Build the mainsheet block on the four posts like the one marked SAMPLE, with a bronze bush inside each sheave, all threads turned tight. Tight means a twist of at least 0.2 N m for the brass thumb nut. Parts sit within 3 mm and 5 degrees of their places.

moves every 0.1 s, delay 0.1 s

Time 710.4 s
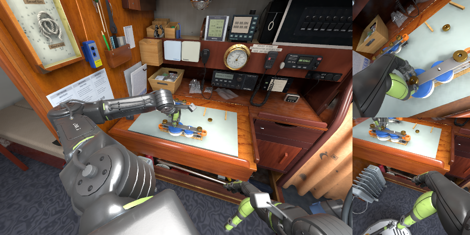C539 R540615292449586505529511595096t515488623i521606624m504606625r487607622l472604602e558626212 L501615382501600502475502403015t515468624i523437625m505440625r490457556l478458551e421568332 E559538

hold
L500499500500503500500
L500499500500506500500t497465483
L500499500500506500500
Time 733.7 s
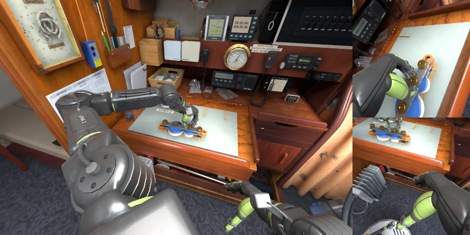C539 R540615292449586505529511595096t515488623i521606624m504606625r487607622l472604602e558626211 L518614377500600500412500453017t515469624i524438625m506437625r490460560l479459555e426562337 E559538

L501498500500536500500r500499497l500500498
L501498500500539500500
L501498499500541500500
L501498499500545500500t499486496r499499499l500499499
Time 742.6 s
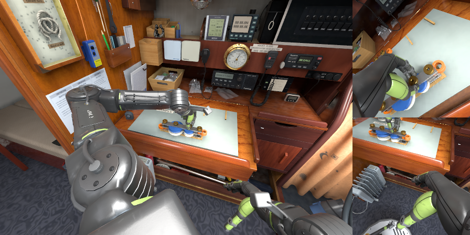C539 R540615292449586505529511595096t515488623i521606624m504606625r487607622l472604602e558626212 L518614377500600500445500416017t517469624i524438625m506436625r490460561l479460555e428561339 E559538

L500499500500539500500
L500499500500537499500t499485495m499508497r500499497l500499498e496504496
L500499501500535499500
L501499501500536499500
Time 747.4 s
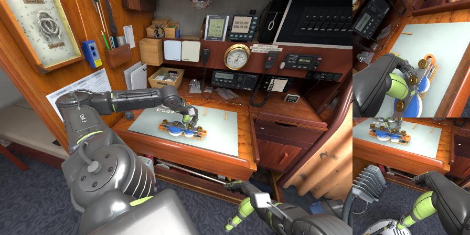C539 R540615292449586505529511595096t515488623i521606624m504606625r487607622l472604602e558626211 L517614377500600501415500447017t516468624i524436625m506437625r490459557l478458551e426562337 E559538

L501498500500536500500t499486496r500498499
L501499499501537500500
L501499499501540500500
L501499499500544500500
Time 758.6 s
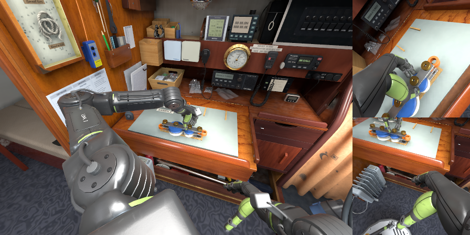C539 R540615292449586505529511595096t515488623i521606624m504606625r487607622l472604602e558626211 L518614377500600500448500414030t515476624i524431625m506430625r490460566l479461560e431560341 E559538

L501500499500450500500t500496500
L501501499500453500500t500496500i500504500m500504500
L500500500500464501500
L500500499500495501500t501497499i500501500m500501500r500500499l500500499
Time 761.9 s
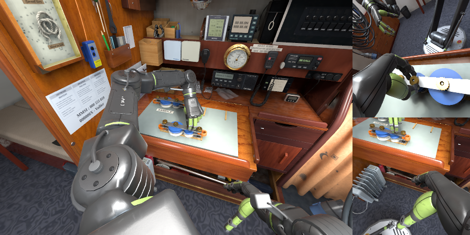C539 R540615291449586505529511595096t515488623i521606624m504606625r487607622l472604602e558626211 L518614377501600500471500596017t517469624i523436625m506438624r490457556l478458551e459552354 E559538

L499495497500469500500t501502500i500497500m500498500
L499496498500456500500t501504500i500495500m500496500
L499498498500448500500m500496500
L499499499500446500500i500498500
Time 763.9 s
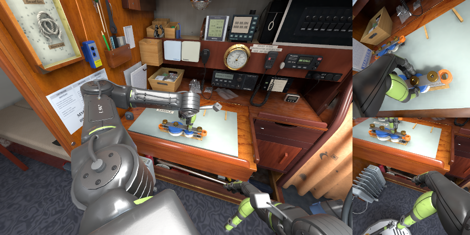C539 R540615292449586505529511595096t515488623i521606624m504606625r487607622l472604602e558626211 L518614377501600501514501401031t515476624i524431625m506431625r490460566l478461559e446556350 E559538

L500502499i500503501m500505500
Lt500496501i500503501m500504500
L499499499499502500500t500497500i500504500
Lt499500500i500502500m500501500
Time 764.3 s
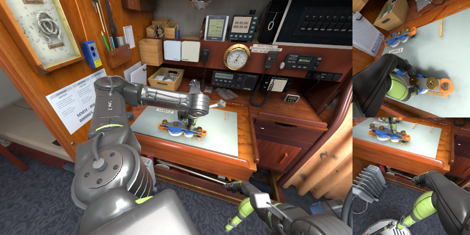C539 R540615292449586505529511595096t515488623i521606624m504606625r487607622l472604602e558626211 L518615377500600502527502404022t516472625i524434626m506436626r490460566l478461559e448555351 E559538

L500499499500501500500t500496498i500503499m500503498r500500499l501500499
Lt500491498i499504499m500504498r500500497l501500497
Lt501488497i499505498m500505498
Lr500500497
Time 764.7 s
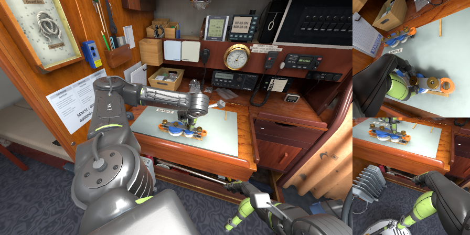C539 R540615292449586505529511595096t515488623i521606624m504606625r487607622l472604602e558626211 L518615377500600502525502403019t515471624i524436625m506438625r490460564l479461558e448556351 E559538

Lt501488497i499507498m500507498r500500497l501499497
Lt501485495i499508498m500508497
L501498499500501500500t502476491i498513496m500512495r500500497
L501498498500503500500t503471489i498514495m499514494r500499497l500500498
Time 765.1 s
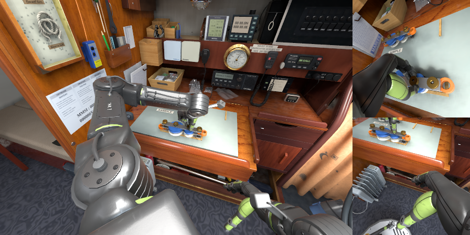C539 R540615292449586505529511595096t515488623i521606624m504606625r487607622l472604602e558626211 L518615377500600502525502403017t516470624i524437625m506438625r490460561l479460554e448556351 E559538

L501498498500507500500t503471488i498515495l500500498
L501498499501512500500t503468486i498517494m499516493r500499497
L501498499501514500500t504467485i497518493m500516492l500499499
L501498499500514500500r500499498l500499499
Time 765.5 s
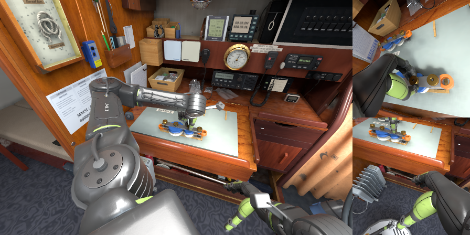C539 R540615292449586505529511595096t515488623i521606624m504606625r487607622l472604602e558626211 L518615377500600502510502401015t516468624i525437625m505440625r490459557l479460552e444556349 E559538

L501498499500514500500i496518493
L501498499500513499500t502468485i497519493r500499499l500499499
L501498499500509499500
hold
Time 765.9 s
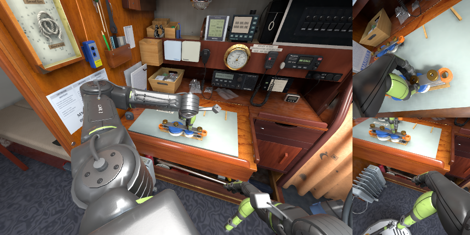C539 R540615292449586505529511595096t515488623i521606624m504606625r487607622l472604602e559626211 L517615377501600502493502400014t520468624i524436625m505441624r490458556l478459551e439557346 E559538

Lt498468485m500513493r499499499
hold
L502498499500501500500
L502498499500506500500
L502498499500511500500t497468486
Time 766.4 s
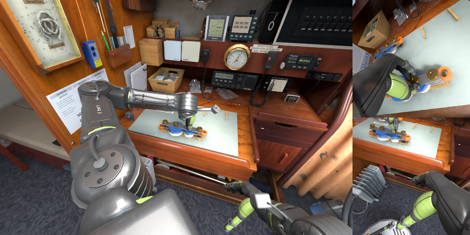C539 R540615292449586505529511595096t515488623i521606624m504606625r487607622l472604602e558626211 L517615377500600502489502401014t520468624i524436625m505441624r490457556l478458551e438557346 E559538

L502498499500513500500
L502498499500513500500t496468486
L502498499500509499500
hold
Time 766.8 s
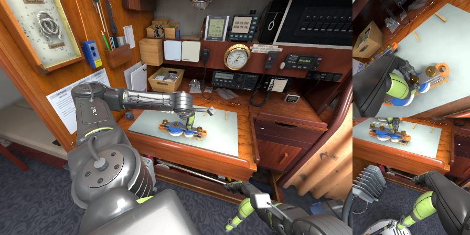C539 R540615292449586505529511595096t515488623i521606624m504606625r487607622l472604602e558626211 L517615377501600502473502404014t520468624i524437625m505441624r490457556l478458551e434558343 E559538

L501498499500501500500t495468485
hold
L502498499500501500500
L501498499500506500500t494468485m501514494
L501498499500511500500
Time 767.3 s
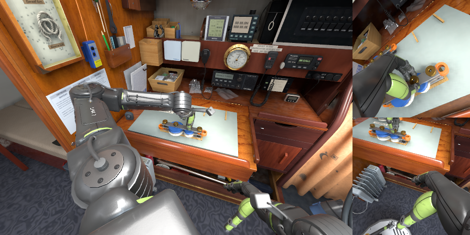C539 R540615292449586505529511595096t515488623i521606624m504606625r487607622l472604602e558626211 L517615377501600502472502404014t519468624i524437625m505441624r490457556l478458551e433558342 E559538

L501499499500514500500
L501499499500514500500t493468485m499514493
L501498498500509500500
hold
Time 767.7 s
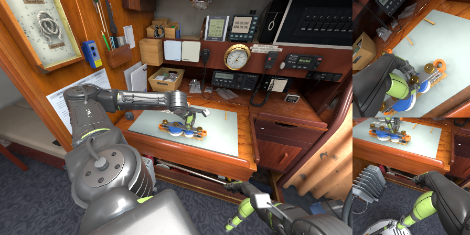C539 R540615292449586505529511595096t515488623i521606624m504606625r487607622l472604602e558626211 L517615377501600502455502411015t519468624i524437625m506440625r490457556l478458551e430558340 E559538

hold
L501499499500502499500t492468485
L501499499500504500500
L501498499500506500500
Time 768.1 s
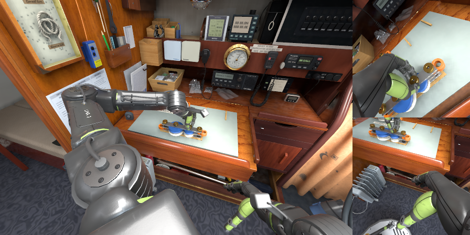C539 R540615292449586505529511595096t515488623i521606624m504606625r487607622l472604602e558626211 L517615377502600502453502412014t519468624i524437625m505440625r490457556l478458551e430558340 E559538

hold
hold
Lt491468485
hold
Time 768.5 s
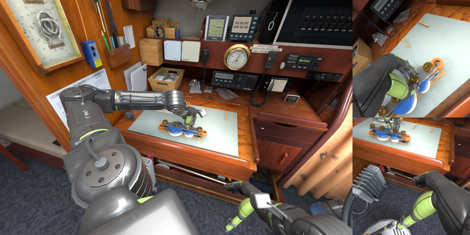C539 R540615292449586505529511595096t515488623i521606624m504606625r487607622l472604602e558626211 L517615377501600502449502414015t518468624i524437625m505440625r490457556l478458551e429558339 E559538

Lt497477491i498514495m500511495
Lt498491498i499505499m500504499
Lt501501500i500499500m500499500
Lt500503500i500497500m500497500
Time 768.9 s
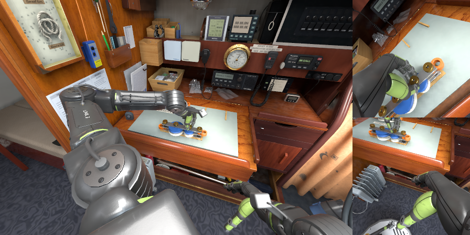C539 R540615292449586505529511595096t515488623i521606624m504606625r487607622l472604602e558626211 L517615377501600502449502414017t518470624i524436626m505440625r490457556l478458551e429558339 E559538

L501499498500501500500t500504500i500495500m500495500
Lt498509500i500490500m501489500r500502504l500501504
Lt497508500i499494500m501488500r500501504l500501503
Lt497505500m501492500r500502507l501502506
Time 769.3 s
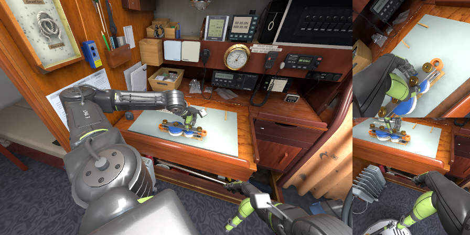C539 R540615292449586505529511595096t515488623i521606624m504606625r487607622l472604602e558626211 L518614377502600502448502414034t517477624i524428626m506429625r490459559l478459553e429558339 E559538

Lt498501500m501499500l500500503
Lr500500504l500500503
Lr500500502l500500502
Lr500500502
L500498499
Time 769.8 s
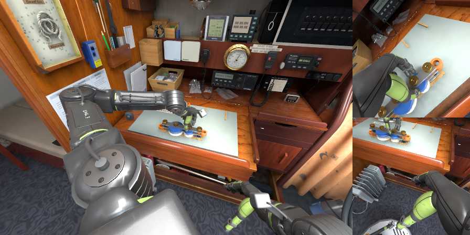C539 R540615292449586505529511595096t515488623i521606624m504606625r487607622l472604602e558626211 L518615377501600502448502414036t515478624i524428626m507428625r490459564l478460558e429558339 E559538

L500496499r500500502l501500501
L501493499
L501490499
L501489499l500501501
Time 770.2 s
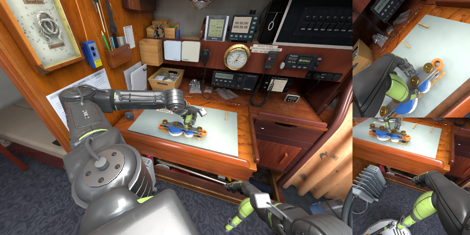C539 R540615292449586505529511595096t515488623i521606624m504606625r487607622l472604602e558626211 L518612377502600502449502414036t515478624i524428626m507428625r490459566l479460559e429558339 E559538

L500490499
L500491499
hold
Ll501500500
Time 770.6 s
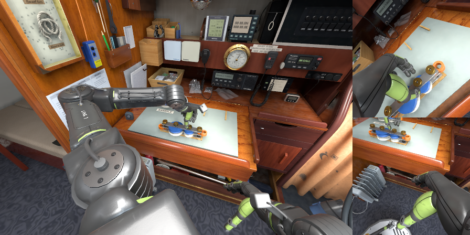C539 R540615292449586505529511595096t515488623i521606624m504606625r487607622l472604602e558626211 L518609377502600502449502414036t515478624i524428626m507428625r490459566l478461560e429558339 E559538

hold
hold
L507494498500486500500
L515490496499471500500
L522492494499462500500
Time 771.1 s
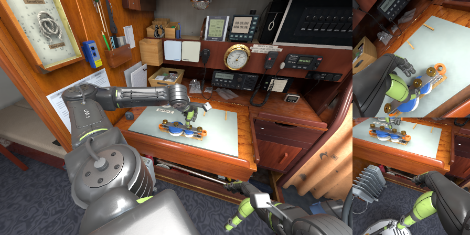C539 R540615292449586505529511595096t515488623i521606624m504606625r487607622l472604602e559626211 L520607376502600501467502406036t515478624i524428626m507428625r490459566l479461560e435557344 E559538

L525497493499459501500
L523503493500460501500e560491524
L518506494500465501500e553493517
L509504496500479501500e531494508
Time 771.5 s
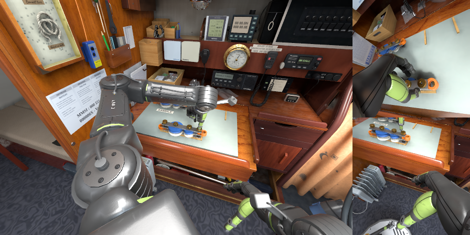C539 R540616292449586505529511595096t515488623i521606624m504606625r487607622l472604602e558626211 L529609374501600500523500403036t515478624i524428626m507428625r490459566l479461560e458554354 E559538

L502501498500492500500e512497502
hold
hold
hold
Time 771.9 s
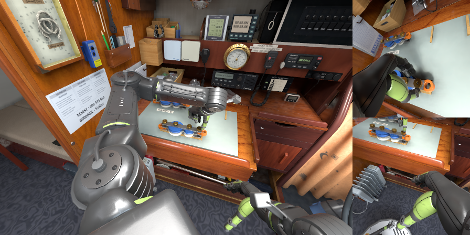C539 R540615292449586505529511595096t515488623i521606624m504606625r487607622l472604602e558626211 L530609374500600500530500405036t515478624i524428626m507428625r490459566l479461560e461553355 E559538

hold
L501502498500501500500t500497500i500502500m500501500
L500505498t500491499i500505499m500504499r500500498l500500498
L499507498500499500500t500496500i500502500m500502500r500500499l500500499
L499508498501498501500t500491498i500505499m500505499r500500498l500500498
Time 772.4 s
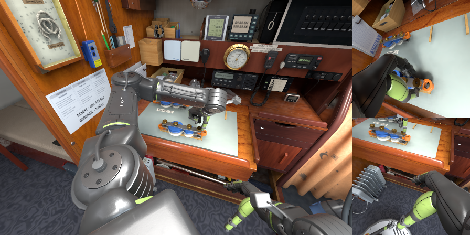C539 R540615292449586505529511595096t515488623i521606624m504606625r487607622l472604602e558626211 L530610373500600500529500404028t515474624i524431625m507430625r490459565l479461559e461553355 E559538

L500508498501500501500t500504500i500499500m500499500r500500501l500500501
L501506498501502500500t500498500i500504500m500504500
L500503499t500504501m500504501
L499501499501501500500t500503501m500504501
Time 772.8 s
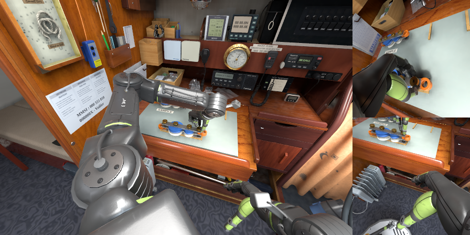C539 R540615292449586505529511595096t515488623i521606624m504606625r487607622l472604602e558626211 L530614373500600501529501404025t515472624i524433625m507433625r490460566l478461559e462554355 E559538

L499500499500501500500t500501500i500499500m500499500
L500500499500501500500t500492499i500503500m500502499r500500499l501500499
L500499499500501500500t501485497i499506499m499505498r500500497l501500497
Lt501483495i499508498m499508497
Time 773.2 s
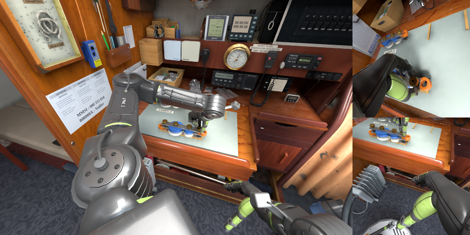C539 R540615292449586505529511595096t515488623i521606624m504606625r487607622l472604602e558626211 L530614373500600502528502404021t515471624i524436625m507435625r490460566l479461559e462554355 E559538

L500498499500501500500r500500497
Lt501485495i499507497m500508497r500500497l501499497
Li499507498
Lt501485496r500500497
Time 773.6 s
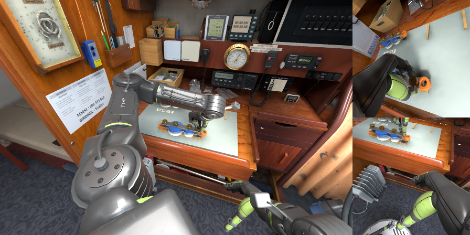C539 R540615292449586505529511595096t515488623i521606624m504606625r487607622l472604602e558626211 L530614373500600501526501404017t515469624i523437625m506437624r490460562l479460555e461554355 E559538

Lm500507498r500499497l500500498
hold
Lr500499497l500500498
L500497500
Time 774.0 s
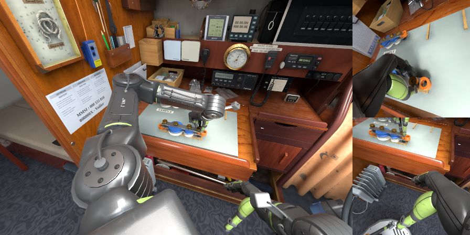C539 R540615292449586505529511595096t515488623i521606624m504606625r487607622l472604602e558626211 L530614373500600501527501404017t515469624i523437625m506437625r490459558l479460553e461554355 E559538

hold
Lr500499499l500499499
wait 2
Lt501475491i499511496m500511495l500499500
L499498498500501500500t503467485i498515494m499515492r499499500
L499498498500505500500t503466484i498516494r499499499
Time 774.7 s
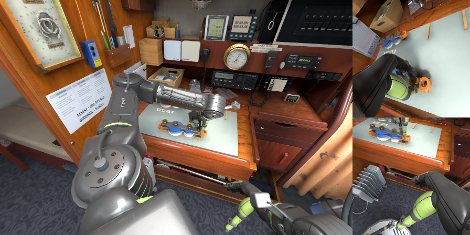C539 R540615292449586505529511595096t515488623i521606624m504606625r487607622l472604602e558626211 L530614373500600501526501403016t516469624i524438625m506438625r490458557l478458551e461554355 E559538

L499498498501510500500t503466484i497517494m499516492
L499497499501513500500
L498497499500514500500t502467485m501516493
L498497499500511500500
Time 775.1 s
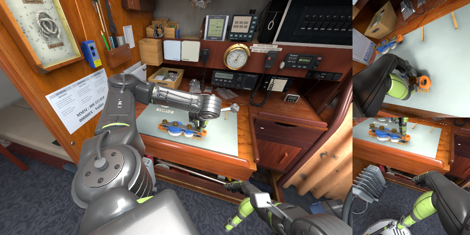C539 R540615292449586505529511595096t515488623i521606624m504606625r487607622l472604602e558626211 L530614373500600502510502400015t518468624i524438625m504438624r489457556l478458551e456555353 E559538

hold
L500498499500502500500t498467485
hold
hold
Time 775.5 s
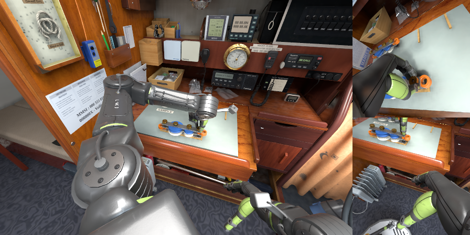C539 R540615292449586505529511595096t515488623i521606624m504606625r487607622l472604602e558626211 L530614373500600502505502400015t519468624i524438625m505438625r489457556l478458551e455555353 E559538

L499498499500502500500
L499498499500505500500
L499498499500507500500t496467484
L498498499501508500500
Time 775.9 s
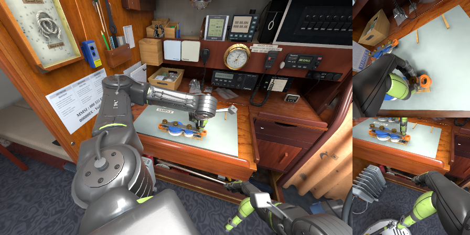C539 R540615292449586505529511595096t515488623i521606624m504606625r487607622l472604602e558626211 L530614373500600501499501400015t519468624i524438625m506438625r489457556l478458551e453555352 E559538

L498498499501507500500
hold
hold
L499498499500501500500t495467485
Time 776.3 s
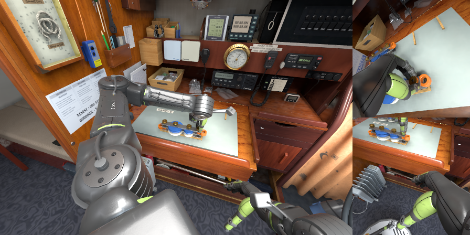C539 R540615292449586505529511595096t515488623i521606624m504606625r487607622l472604602e558626211 L529614373500600502493502400015t519468624i524438625m506438625r489457556l478458551e451555352 E559538

L499498499500504500500
L499498499500507500500
Lt494467485
L498498499500502500500
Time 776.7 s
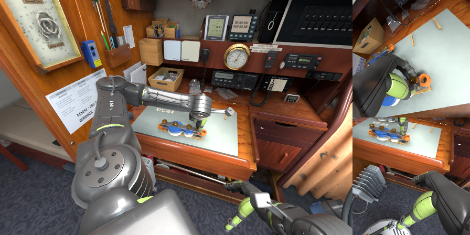C539 R540615292449586505529511595096t515488623i521606624m504606625r487607622l472604602e558626211 L529614373500600502487502401015t518468624i524438625m506438625r489457556l478458551e449556351 E559538

hold
hold
L498497499t496483494i499508498m500508497
L499496499t501500500i500500501m500501500
L499495499t500502500i500498500m500498500
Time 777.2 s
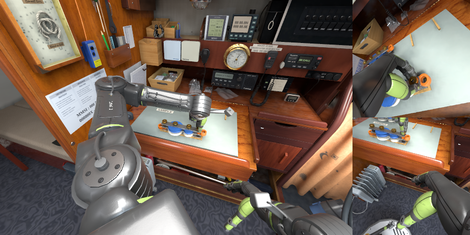C539 R540615292449586505529511595096t515488623i521606624m504606625r487607622l472604602e558626211 L529614373500600502486502401016t518469624i524438625m506437625r489457556l478458551e449556351 E559538

L499494499t499504500i500496500m500496500
Lt498509499i500491499m500490499r500501502l500501501
Lt497509500i500490500m500492500r500500504l500500503
Lt497506500i500495500m501495500r500501504l500501504
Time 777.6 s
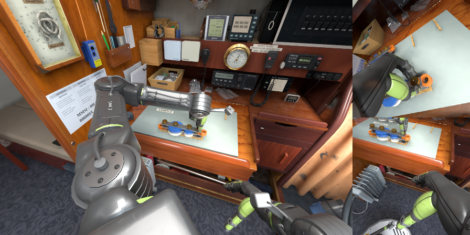C539 R540615292449586505529511595096t515488623i521606624m504606625r487607622l472604602e558626212 L529613373500600502486502401029t518475624i524431625m506431625r490458557l478459552e449555351 E559538

Lt498501500r501503504
Lr501502504l501502505
Lt499499500r500502504l501502503
Lr500500502l501501503
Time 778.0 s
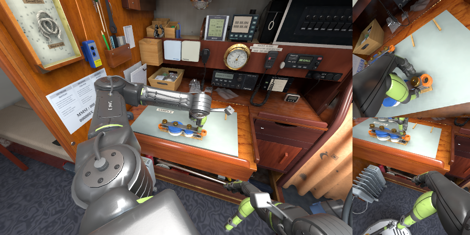C539 R540615292449586505529511595096t515488623i521606624m504606625r487607622l472604602e558626211 L529613373500600502486502401035t516478624i524428626m506428625r490460563l478460557e449555351 E559538

L500500498r500500502
Ll500500501
Lr500500502l500500501
hold
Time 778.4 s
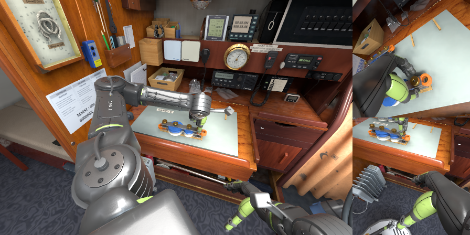C539 R540615292449586505529511595096t515488623i521606624m504606625r487607622l472604602e558626211 L529613373500600502486502401035t515478624i524428626m506428625r490460566l478461559e449556351 E559538

hold
L502498500499488500500t500498500i500502500m500501500
L503499500499476500500t501493499i499505499m500503499r500499498l500500499
L502500499500471500500t500498500i500502500m500501500r500499500l501500500
L501501499501473500500t500493499i499504499m500504499r500499498l501500498
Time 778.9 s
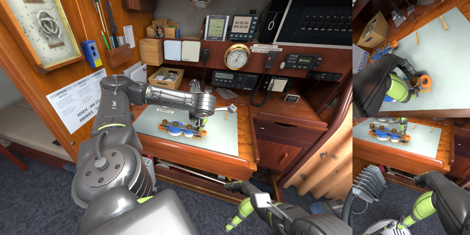C539 R540615292449586505529511595096t515488623i521606624m504606625r487607622l472604602e558626211 L530613373500600501509501400029t516475624i524431625m506430625r490460565l478461559e457555354 E559538

L500501499501484501500t499498501i500504501m500504501r500500501l500500501
L500501499
L499500499500500500500t500498501i500504501m500504501l500500501
Lt500499500i500502500m500501500
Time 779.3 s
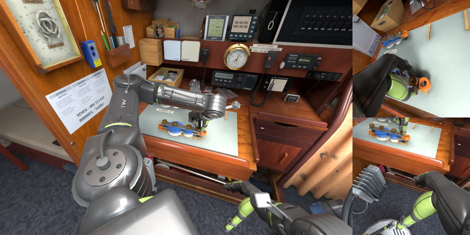C539 R540615292449586505529511595096t515488623i521606624m504606625r487607622l472604602e558626211 L530614373499600502528502404023t515472624i523435626m506433625r490460566l478461560e462555355 E559538

L500499498500502500500t501492498i500505498m500504498r500500499l500500499
Lt501486496i499508497m500507497r500500497l500500497
L500498499t501484495i499509497m499509497l501500497
Lr500500497
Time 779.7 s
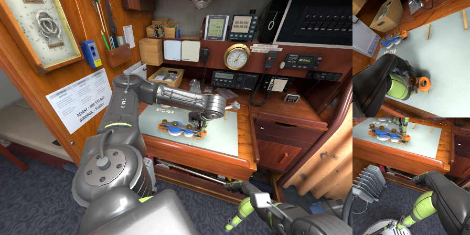C539 R540615292449586505529511595096t515488623i521606624m504606625r487607622l472604602e558626211 L530614373500600501527501404018t515469624i524437625m507435625r490460564l478461558e461555355 E559538

Lt501485495r500500497l501499497
hold
Lr500500497
Lr499500497l500500498
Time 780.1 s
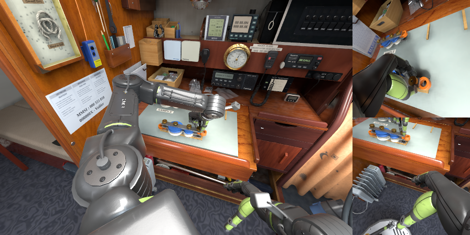C539 R540615292449586505529511595096t515488623i521606624m504606625r487607622l472604602e558626211 L530614373500600501527501404017t515469624i524438625m506436625r491460560l479460554e461555355 E559538

hold
L499497499
Lr500499498l500499498
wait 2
Lt502476491i498513496m500511495r500498499l500499500
L499497499500501500500t504468486i497517494m500516493
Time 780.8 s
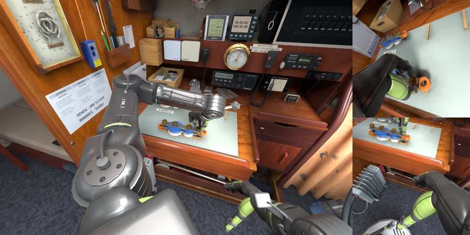C539 R540615292449586505529511595096t515488623i521606624m504606625r487607622l472604602e558626211 L530614373500600501527501404016t515469624i524438625m506436625r490459557l478459551e461555354 E559538

L499497499500505500500t504467485i497517493l500499500
L499497499500510500500t504466485i497518493m500516493
L499497498500513500500
L499497498500514499500t502466484m499515493
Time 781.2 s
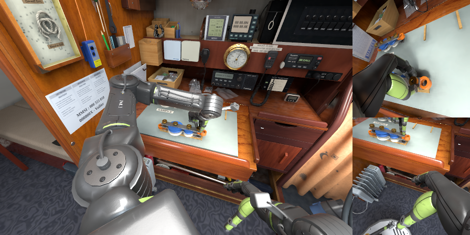C539 R540615292449586505529511595096t515488623i521606624m504606625r487607622l472604602e558626211 L529614373500600501514501401015t518468624i524438625m507438625r490457556l478458551e457555354 E559538

L500497499501511499500
hold
hold
Lt499467485
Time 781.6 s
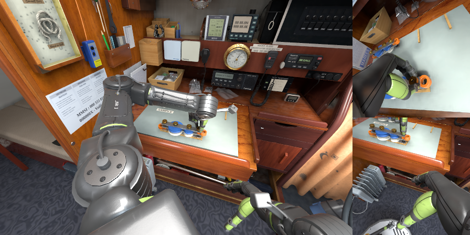C539 R540615292449586505529511595096t515488623i521606624m504606625r487607622l472604602e558626211 L529614373500600502505502400014t518468624i525439625m505438625r490457556l478458551e454556353 E559538

L499497499
L499497499500502500500
L499498499500505500500
L499497499500507500500t498467485l500500499
L499497499500508500500
